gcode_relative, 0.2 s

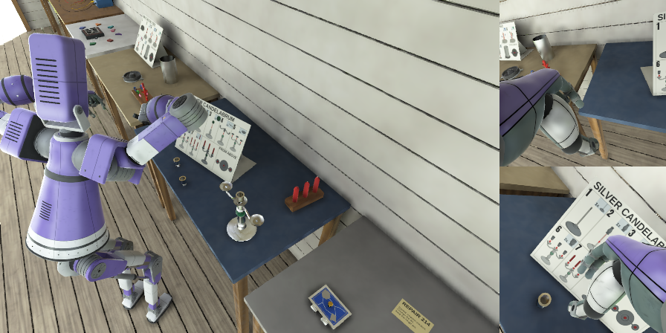R 420 -126 191, 0 0 -100, 100 -6 0, 46, tips 15 16 124, 24 77 125, 6 78 125, -10 41 66. L 381 265 252, 4 -34 -94, -100 -9 -1, 37, tips 15 -11 124, 15 -82 125, 6 -44 74, -10 -40 66. Base. Camera -386 -907 1035, 65 31 -70, 43 -90 -1

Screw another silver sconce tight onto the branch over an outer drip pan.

T1 G91 G1 X4.2 Y8.8 Z-28.9 A-0.2 B-0.1 C7.7 S46.5
